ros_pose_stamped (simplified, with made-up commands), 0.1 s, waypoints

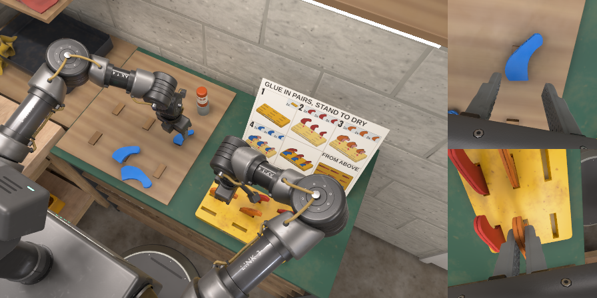R 454 -183 137, 0 0 -100, -100 -5 0, 9. L 573 99 94, 9 0 -100, -7 -100 -1, 52. Base. Camera 160 -327 1116, 38 22 -90, 51 -86 1
right_pose: {position: {x: 0.4538, y: -0.1829, z: 0.1374}, orientation: {x: 0.724, y: -0.690, z: -0.001, w: 0.001}}
right_gripper: {position: 0.0086}
left_pose: {position: {x: 0.5733, y: 0.0987, z: 0.0945}, orientation: {x: -0.999, y: 0.033, z: -0.043, w: 0.003}}
left_gripper: {position: 0.0522}
base: {forward: 0.0000, left: 0.0000, turn_left: 0.000}

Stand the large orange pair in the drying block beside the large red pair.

right_pose: {position: {x: 0.4535, y: -0.1824, z: 0.1370}, orientation: {x: 0.721, y: -0.693, z: -0.005, w: 0.001}}
right_gripper: {position: 0.0076}
left_pose: {position: {x: 0.5775, y: 0.1069, z: 0.0864}, orientation: {x: -1.000, y: -0.012, z: -0.010, w: 0.001}}
base: {forward: 0.0001, left: 0.0000, turn_left: -0.001}
